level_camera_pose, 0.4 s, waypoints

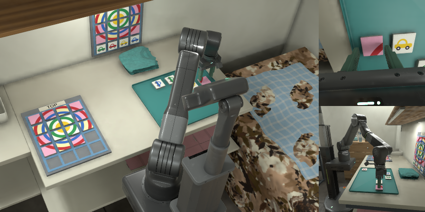R 325 1430 1523, 0 100 0, -88 0 -48, 53. Base. Camera 1473, 5 74 68, 100 -7 0
R581857631500600500412500452053 B500500500

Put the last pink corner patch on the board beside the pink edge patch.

hold
